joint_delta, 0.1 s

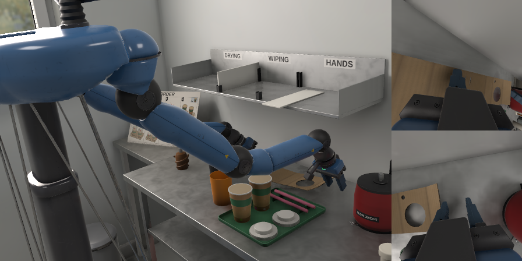R joints 9 41 53 6 -67 -13, 758 -308 49, 46 2 -89, 4 -100 0, 43. L joints -2 46 31 38 -44 -4, 789 91 20, 56 -45 -70, 4 -83 56, 0. Torso joints 629. Base. Camera -349 -1077 724, 54 78 -31, 80 -59 -10

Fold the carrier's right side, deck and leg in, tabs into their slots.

R483503500490487521500 L500504488502505495501 B500500500
